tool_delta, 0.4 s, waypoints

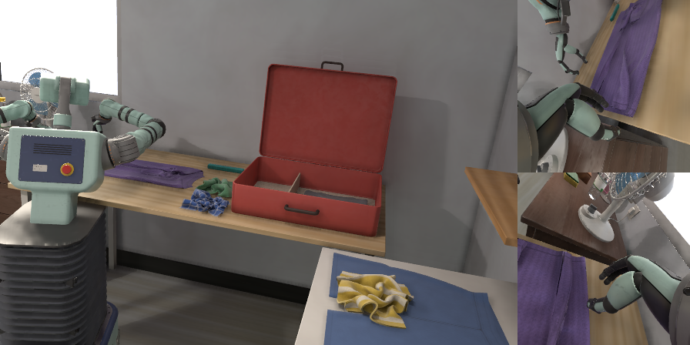R -753 639 2311, 0 100 0, -66 1 75, 39, tips 13 14 105, 18 65 105, 3 65 105. L -936 649 2158, 0 100 0, -78 0 -62, 39, tips 13 -13 105, 18 -65 105, 3 -65 105. Base. Camera 748, 2 31 95, 100 -8 0

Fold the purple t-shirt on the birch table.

R532563540499500478501t500500500i500500500m500500500 L520462532500500551501t500500500i500501500m500500500 B500500500
